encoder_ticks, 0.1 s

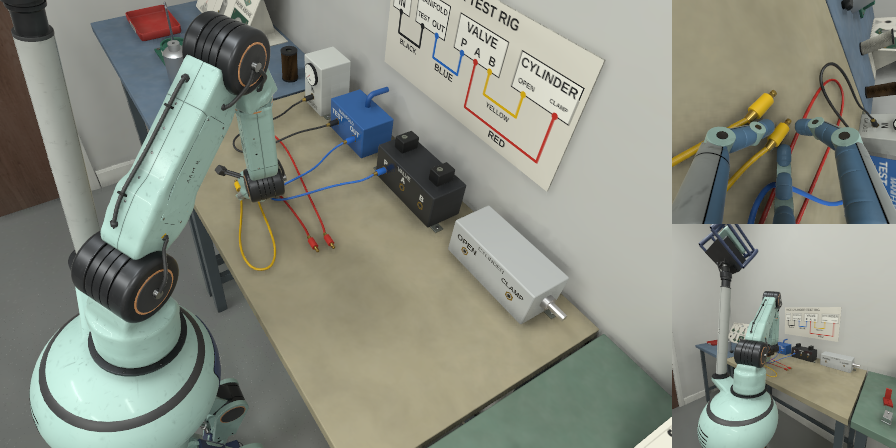R joints -34 35 132 -51 -41 61, 298 389 22, 11 75 -65, 88 22 41, 29, tips 0 -21 147, 19 12 147, -20 11 147. Torso joints 280. Base. Camera 45 -589 924, 31 61 -73, 90 -43 2
1666,2442,3546,1466,1578,2745,29,0,-21,147,19,12,147,-20,11,147,280,0,0,2048

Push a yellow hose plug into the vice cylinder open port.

1666,2458,3541,1475,1572,2733,25,0,-19,146,16,10,146,-17,9,146,280,0,0,2048
